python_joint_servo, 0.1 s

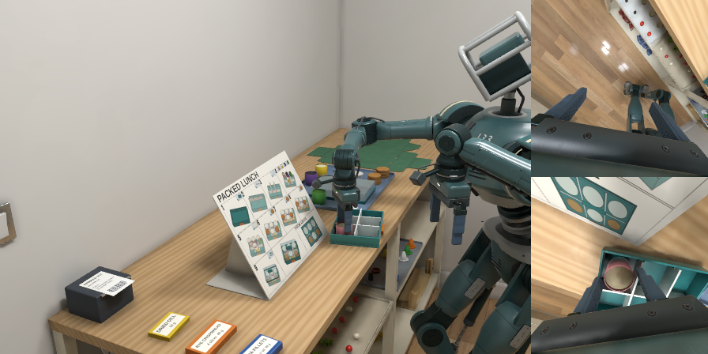R joints 84 27 -89 93 -95 89 63, 469 -82 55, -1 0 -100, 7 -100 0, 60. L joints 113 77 -88 122 -72 107 -132, 337 327 220, 0 0 -100, 0 -100 0, 110. Torso joints 383. Base. Camera 841 1389 751, -8 -94 -34, -99 10 -3
right.servo_j([1.474, 0.464, -1.552, 1.631, -1.649, 1.555, 1.097])
right.gripper.move(0.060)
left.servo_j([1.966, 1.346, -1.537, 2.134, -1.261, 1.869, -2.306])
left.gripper.move(0.110)
torso.move(0.383)
base.move(0.000, 0.000, 0.000)

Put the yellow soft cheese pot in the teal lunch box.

right.servo_j([1.503, 0.479, -1.531, 1.652, -1.621, 1.586, 1.101])
left.servo_j([1.966, 1.346, -1.537, 2.134, -1.260, 1.869, -2.305])
